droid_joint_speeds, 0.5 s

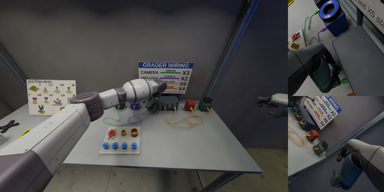R joints 135 99 -117 96 110 -34 -49, 632 -690 1101, 42 -11 -90, 82 48 32, 17, tips 24 32 133, 25 84 135, 9 55 93. L joints 95 12 -85 69 74 -98 152, 785 -75 920, -1 -45 -89, 11 -89 45, 0, tips 24 -41 133, 27 -69 135, 9 -56 79. Torso joints 507. Base. Camera 186 3 1494, 82 3 -57, 4 -100 0

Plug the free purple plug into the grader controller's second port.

[0.00, 0.00, 0.00, 0.00, 0.00, 0.00, 0.00, 0.86, 0.000, 0.000, 0.000, 0.000, 0.000, 0.000, 0.000, 0.000, 0.000, 0.00, -0.01, 0.00, -0.03, -0.01, 0.01, 0.01, 1.00, 0.000, 0.000, 0.000, 0.000, 0.000, 0.000, 0.000, 0.000, 0.000, 0.000, 0.000, 0.000, 0.000]
